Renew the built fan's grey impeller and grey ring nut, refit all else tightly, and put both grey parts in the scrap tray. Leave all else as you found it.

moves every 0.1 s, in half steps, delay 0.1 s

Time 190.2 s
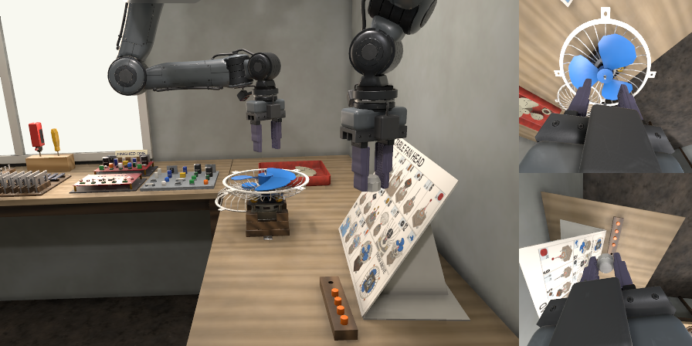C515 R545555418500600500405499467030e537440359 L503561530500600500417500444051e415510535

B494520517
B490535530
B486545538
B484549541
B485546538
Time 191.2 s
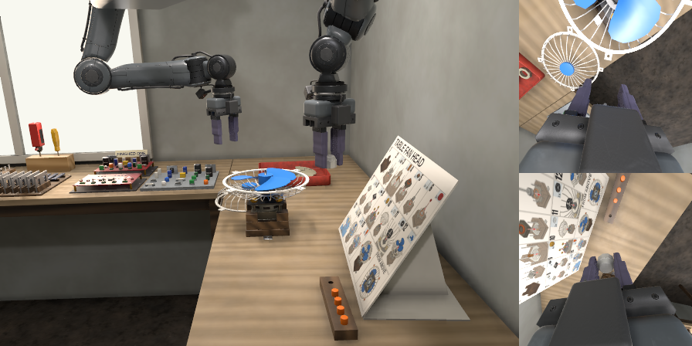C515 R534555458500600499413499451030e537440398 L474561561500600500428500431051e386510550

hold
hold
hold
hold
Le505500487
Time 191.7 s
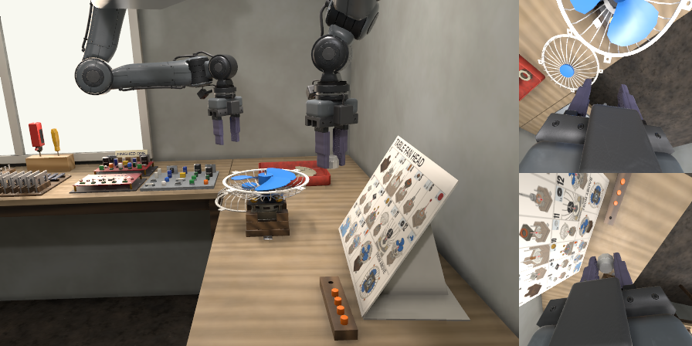C515 R534555457500600500412499452030e537440398 L474561560500600500428500431051e386510550

Le513500473
Le519500466
Le522498464
Le526498463
Le528498464
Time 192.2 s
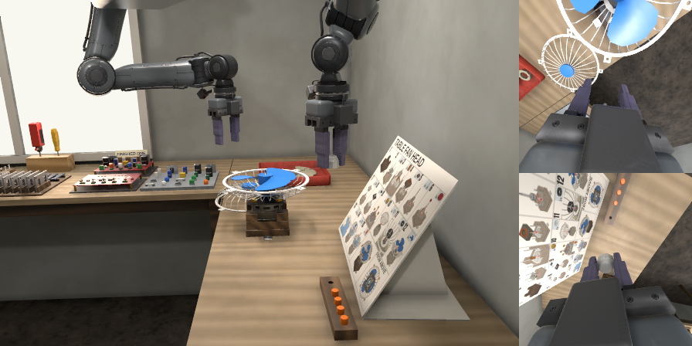C515 R534555457500600500412499452030e537440398 L474561560500600500428500431051e391509541

Le531498463
R498500506500498500500 L500500494498500499460e522496471
R494502515500494500500 L501500482497500497460e506496485
R486506529500488500500 L501502463495502495460
R478510546500482500500 L503504443492502492500
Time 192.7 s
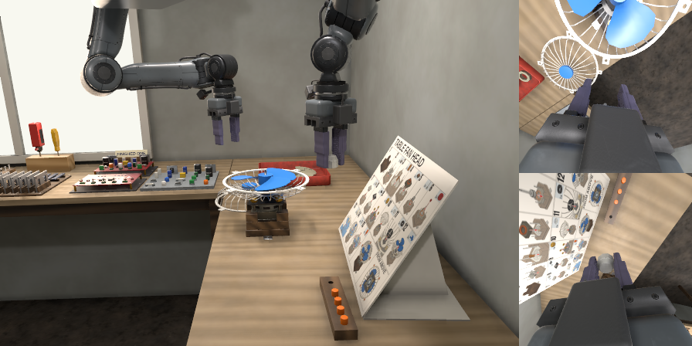C515 R533556459500600500414499449030e539441401 L474561557502600498428500431051e394509536

R473512565500474500500 L512512424485504486500
R467514580500468500500 L524522409476506479465
R462516589500464500500 L542530436468508473500
R461516593500464500500e547532614 L562534492464510470500e523516547
R461516593502464501500e537530619 L569532537468508473500e547518535
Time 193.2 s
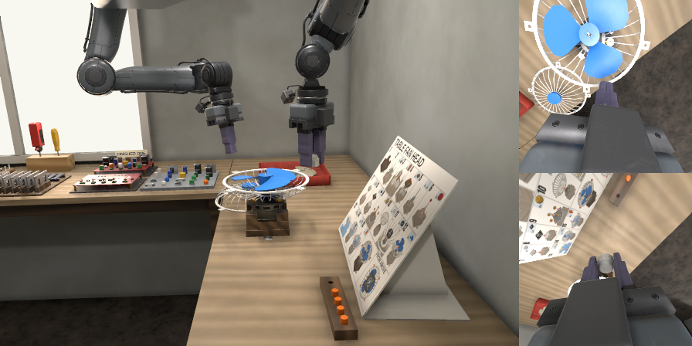C515 R524559479500600499432499427030e552450426 L481567540519596478424500435000e391511551

R463514592500462500500e525532618 L560524555474506481500e554516539
R460516591500462500500e515530618 L543520555483504487500
R459516593500464500500e504530617 L529522541490502491500
R460516591500464500500e495528612 L518528519
R458516590500462500500 L512532501
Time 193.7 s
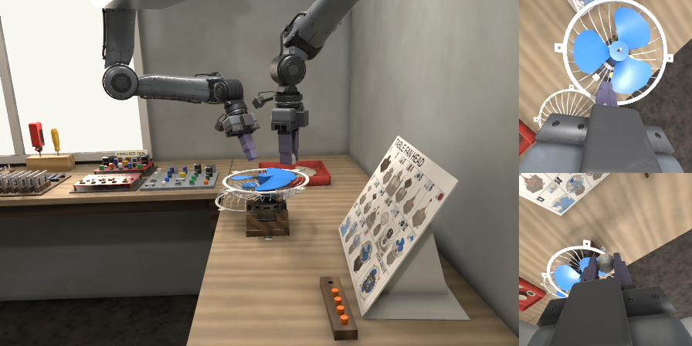C515 R514564505500600499461500408030e555458458 L494574552531587461421500439000e400514559

R462516589500464500500 L510534492500500500500
R464518583500466500500 L509538490
R468518574502470501500 L509536490
R474518559502476501500 L506528491
R483518543500482500500 L504518493
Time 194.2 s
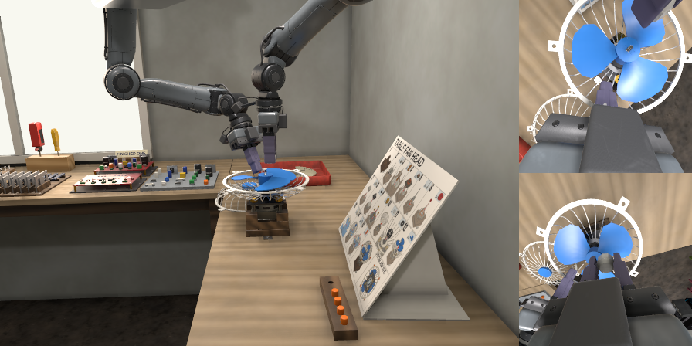C515 R504569527500600500492500400030e548463482 L497583550530587460421500439000e401514560

R490516524500490500500 L503510497
R495514511 L501506498
R499510502
L501500498
R500502500
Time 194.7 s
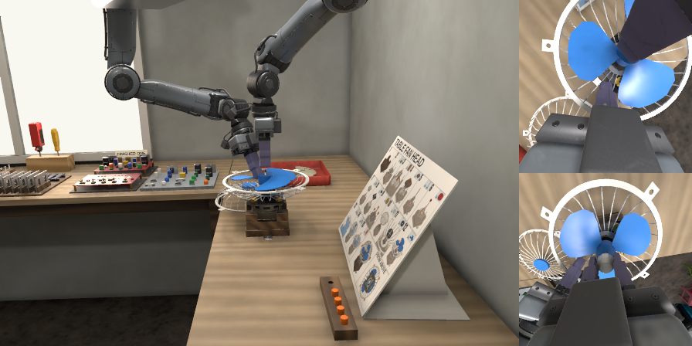C515 R502572532500600500499500400030e546465486 L497586549531587461421500439000e401514560

hold
hold
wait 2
R501506498
R501512498
R498514499
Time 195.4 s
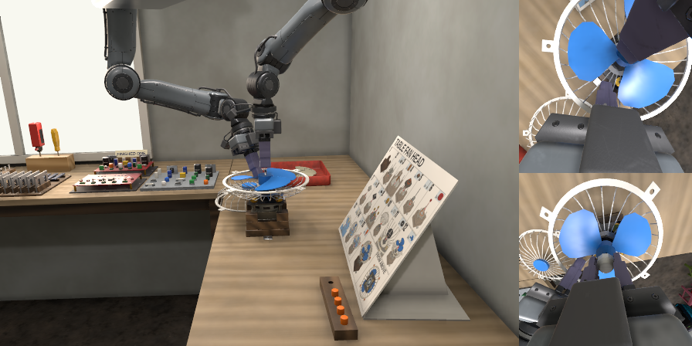C515 R502574532500600500499500400030e546466486 L497586549531587461421500439000e401514560

R498512501
R500512500
R501512498
R500510500
R500506500
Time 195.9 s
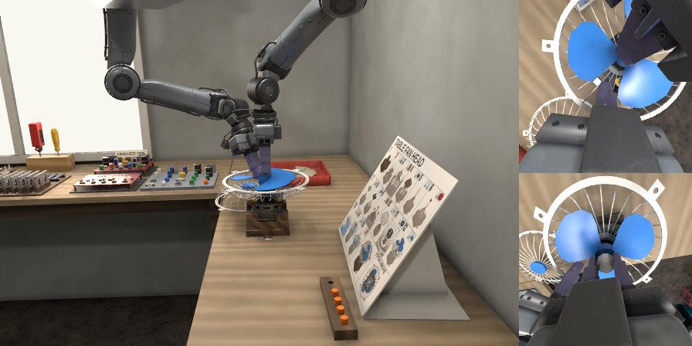C515 R502577532500600500499500400030e545468486 L497586549531587461421500439000e401514560

hold
hold
hold
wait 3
R501502498500548500500
R501502498500598500500
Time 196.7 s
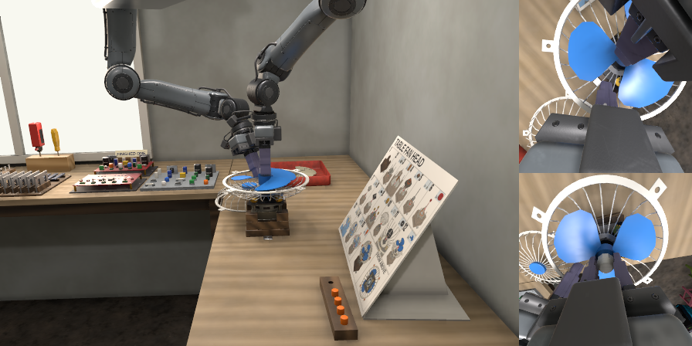C515 R502577532500600500484500401030e544469485 L497586549531587461421500439000e401514560

R501502498500616500500
R500502500500618500500
R500502500500618500500
R500502500500618500500
R500502500500618500500
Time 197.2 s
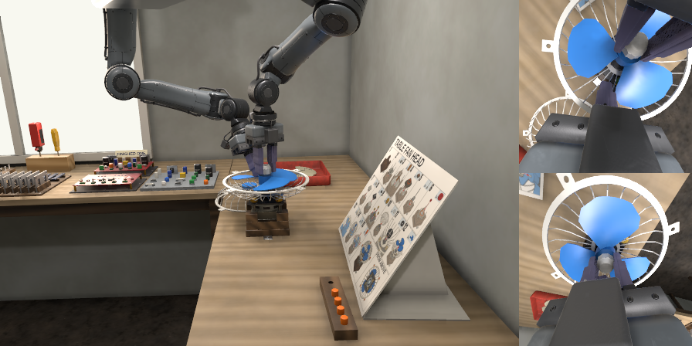C515 R502577532500600500405500470030e541479476 L497586549531587461421500439000e401514560

R500502500500618500500
R500502500500618500500
R500502500500618500500
R500502500500618500500
R500502500500618500500
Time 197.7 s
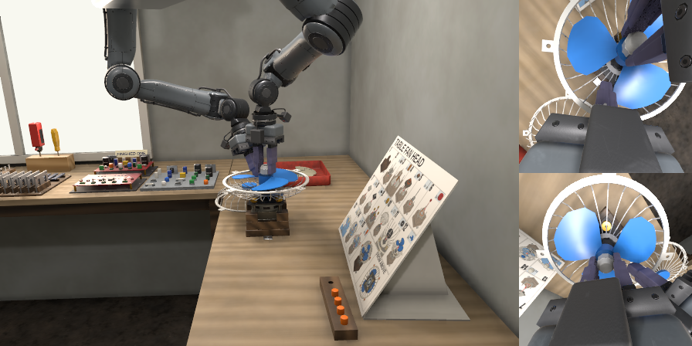C515 R502578532500600500431500573030e535488469 L497586549530587461421500439000e401514560

R500502500500618500500e486516490
R500502500500618500500e496506499
R500502500500618500500e498502501
R500502500500618500500e498502501
R500502500500616500500e498502499
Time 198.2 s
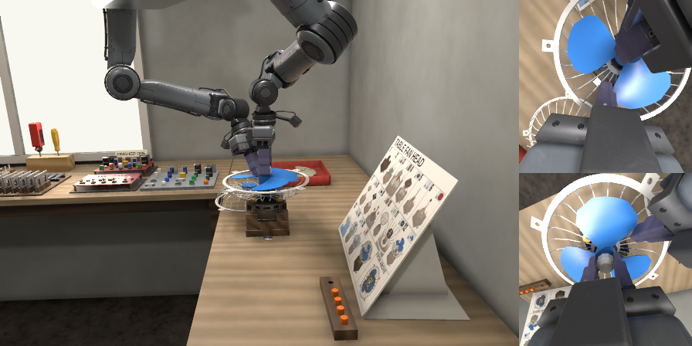C515 R502578532500600500535500593030e533490467 L497586549531587461421500439000e401514560

R500502500500618500500e499500502
R500502500500618500500e501496504
R500502500500618500500e496504499
R501502498500618500500e498504499
R501502498500618500500e501498502
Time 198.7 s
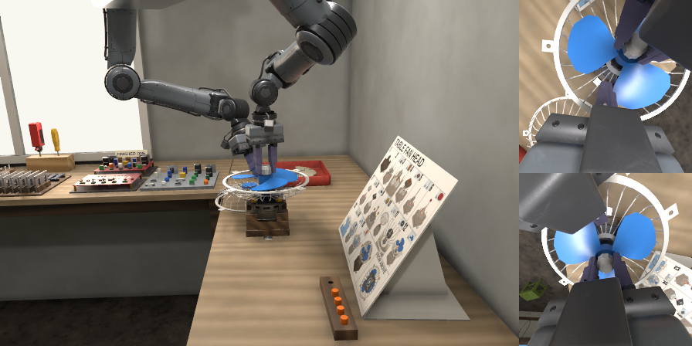C515 R502578532500600500600500509030e533491467 L497586549530587461421500439000e401514560

R502502501498618499500e499500502
R500502500498614499511e499500504
R501502498500600500500 L500500500
R501502498500580500500
R501502498498546499500
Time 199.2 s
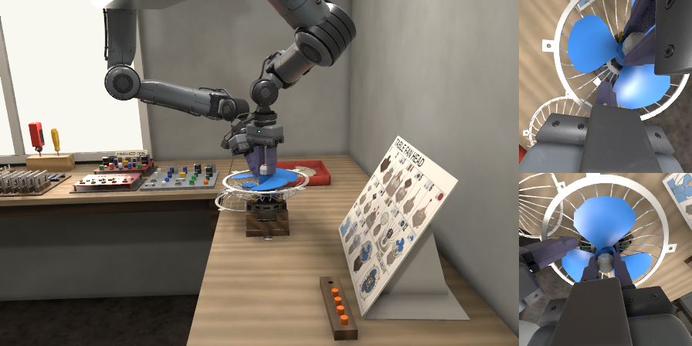C515 R502578531499600500563501423041e532492466 L497586549531587461421500439000e401514560

hold
hold
hold
hold
hold
hold
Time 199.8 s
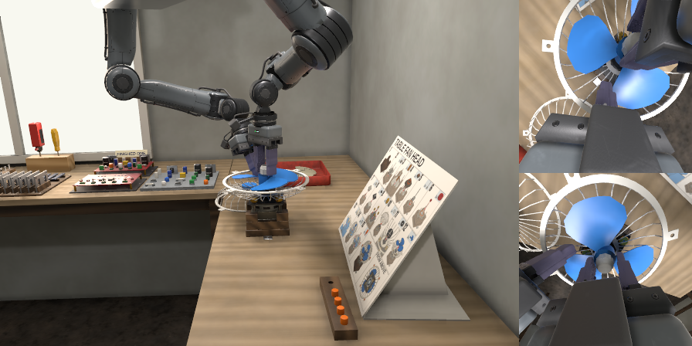C515 R502578532500600500558500419041e531493466 L497586549531587461421500439000e401514560

hold
R499500502500450500500e516482510
R499500502500400500500
R502498501500384500500
R501500498500384500500
R500500500500382500500e525468521
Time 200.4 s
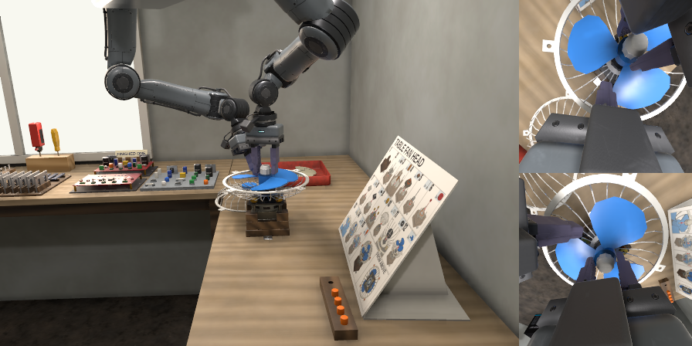C515 R502578532500600500599500486041e536487470 L497586549531587461421500439000e401514560

R500500500500382500500
R500500500500382500500
R498500499500382500500e521464528
R500500500499382502500
R502498501499382502500
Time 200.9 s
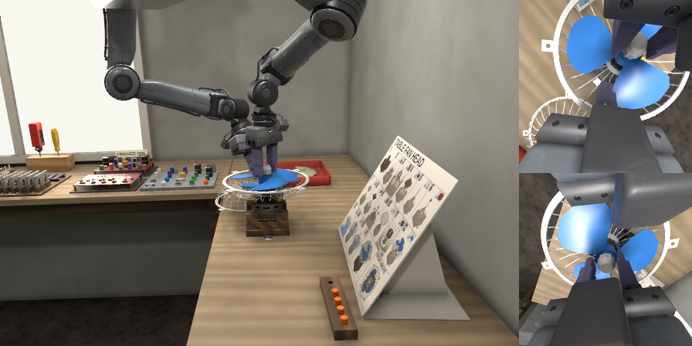C515 R502578532500600500556500583041e542478478 L497586549531587461421500439000e401514560

R500498500500382500500
R498500499500382500500e511460536
R500500500500382500500
R502500501500382500500
R500500500500384500500
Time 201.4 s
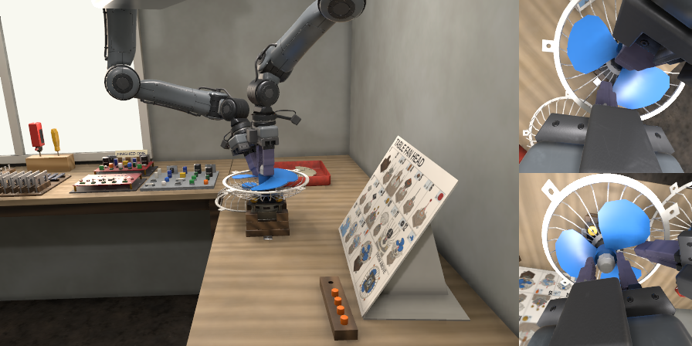C515 R502578532500600500449500586041e545467487 L497586549531587461421500439000e401514560

R498500499500382500500e501456542
R500500500500382500500
R502500501500382500500e499472527
R500500500499384502500e499488510
R498498499499384502500e499496504
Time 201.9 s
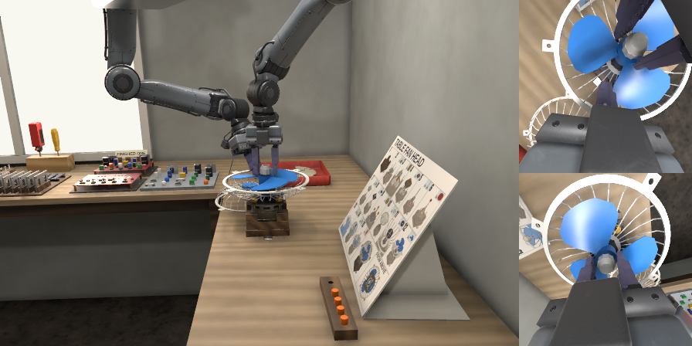C515 R502578532500600500400500493041e544459495 L497586549530587461421500439000e401514560

R500498500500382500500e500498500
R500500500500382500500e501502498
R500502500500382500500e501504496
R500500500500386500460e500500500
R500500500500406500500e502504494
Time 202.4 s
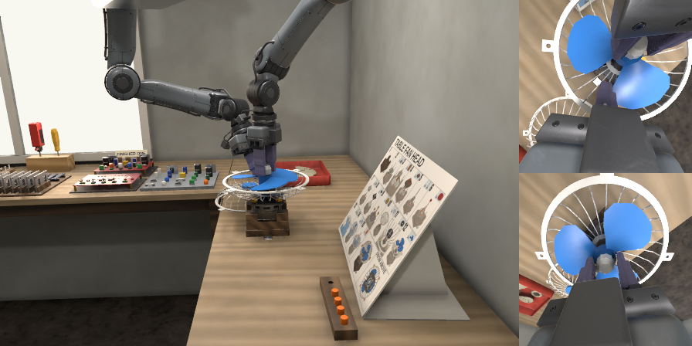C515 R502578532500600500462500408041e544459495 L497586549531587461421500439000e401514560

R500500500500432500500
R500500500500464500500
R501498502500488500500
R500500500
hold
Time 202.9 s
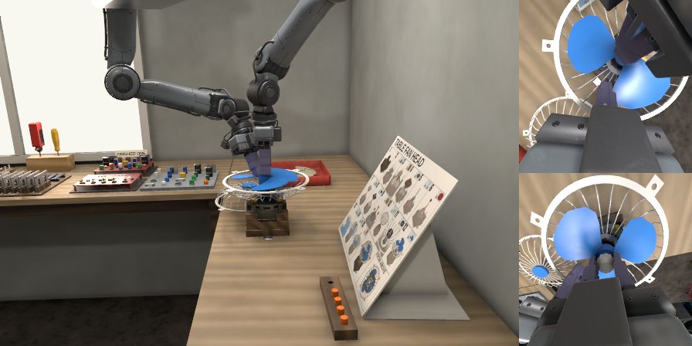C515 R502578532500600500493500400030e544458496 L497586549531587461421500439000e401514560

hold
hold
R500500500500550500500
R500500500500598500500
R500500500500616500500
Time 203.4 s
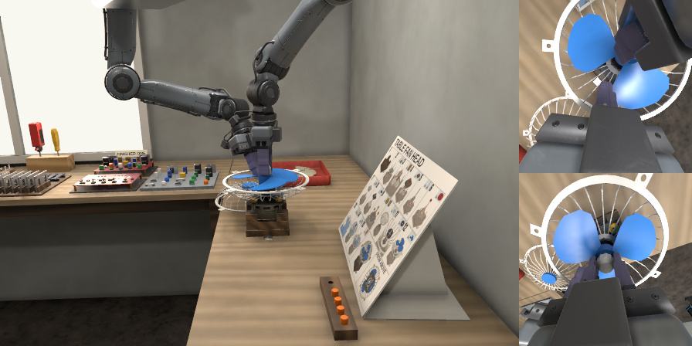C515 R502578532500600500458500409030e545462492 L497586549531587461421500439000e401514560

R500500500500618500500
R502500501500618500500
R502500501500618500500
R500500500501618498500
R500500500501618498500
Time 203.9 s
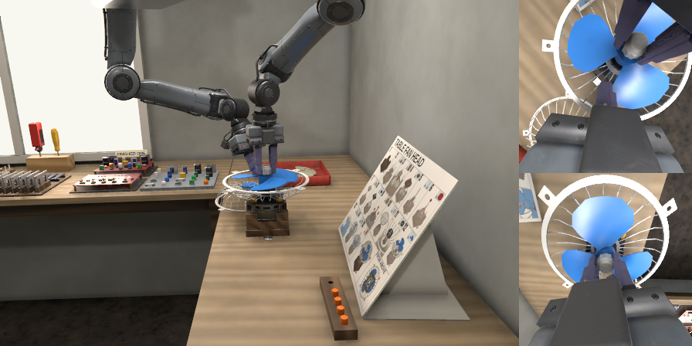C515 R502578532500600500400500498030e543473481 L497586549531587461421500439000e401514560

R502500499500618500500
R502500499500618500500
R500500500498618499500
R500500500498616499500
R501500498498616499500
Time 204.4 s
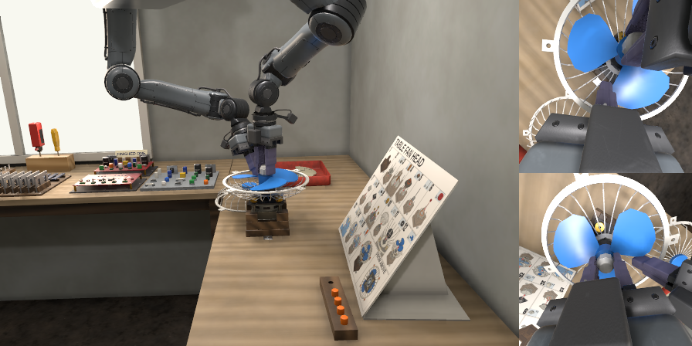C515 R502578532500600500455500589030e539483472 L497586549530587461421500439000e401514560

R501500498500618500500
R501500498500618500500
R501500498498618499500
R500500500498618499500e483520493
R500500500498618499500e492508500
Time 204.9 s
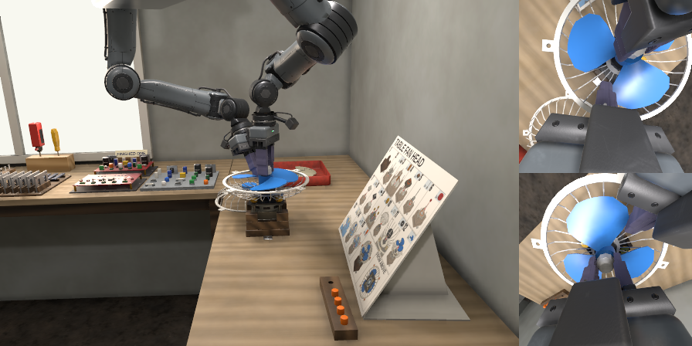C515 R502578532500600501560499580030e533491467 L497586549530587461421500439000e401514560

R501500498498616499500e499500504
R501500498500618500500e503496505
R501500498500618500500e501500502
R500500500499618502500e499500502
R500500500499618502500e498500501
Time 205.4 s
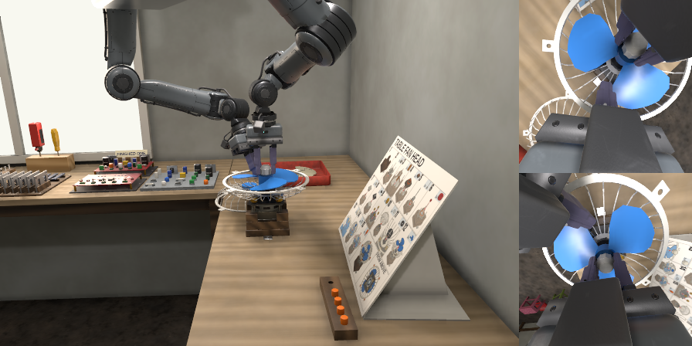C515 R502578532500600500598500481030e533491467 L497586549531587461421500439000e401514560

R500500500500614500511e496502499
R500500500500594500500
R500500500500568500500
R500500500500536500500
R500500500500512500500
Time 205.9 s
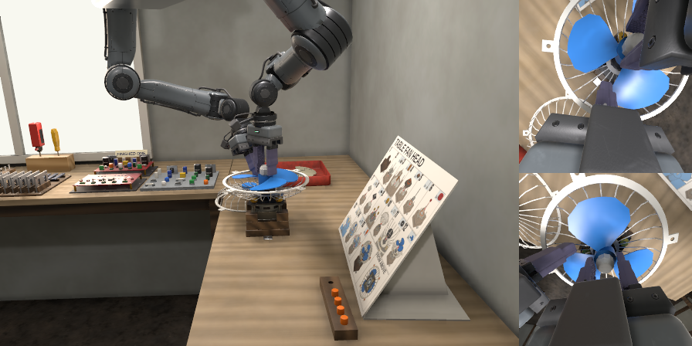C515 R502578532500600500559500419041e530493466 L497586549530587461421500439000e401514560

hold
hold
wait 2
R500500500500450500500
R500500500500400500500e526474517
R500500500500384500500
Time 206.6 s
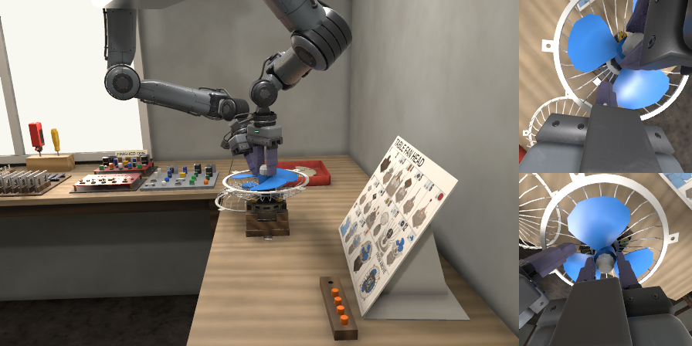C515 R502578532500600500577500436041e533491467 L497586549531587461421500439000e401514560

R500500500500382500500
R498500499500382500500
R500498500500382500500e524464527
R499498502499382502500
R502500501500382500500
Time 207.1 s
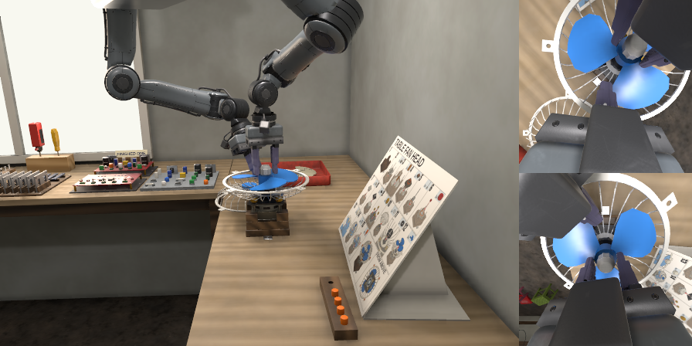C515 R502578532500600500591500541041e539482474 L497586549531587461421500439000e401514560

R500502500500384500500
R500500500500382500500e516464533
R500498500500382500500
R500498500500382500500
R498500499500384500500e509460536
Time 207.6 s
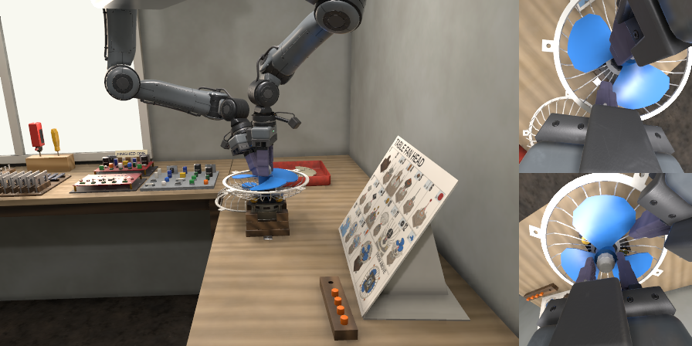C515 R502578532500600500503500600041e544473482 L497586549531587461421500439000e401514560

R500500500500384500500
R502500501500382500500
R500500500500382500500
R500500500500382500500e499458543
R500500500500382500500
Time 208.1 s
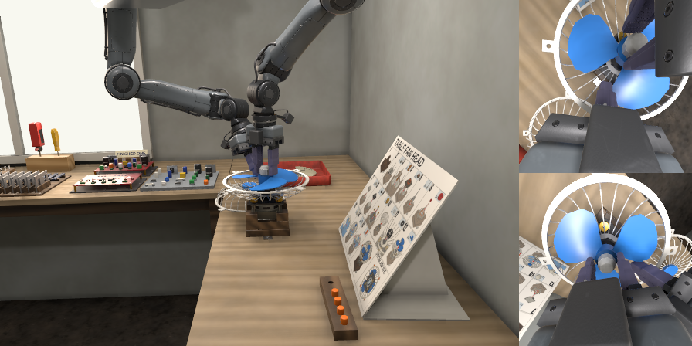C515 R502578532500600500411500546041e544461492 L497586549531587461421500439000e401514560

R500498500500384500500e499480520
R498498499500384500500e500500500
R498500499499382502500e501504496
R500500500500382500500e501504496
R502500501500382500500e500500500
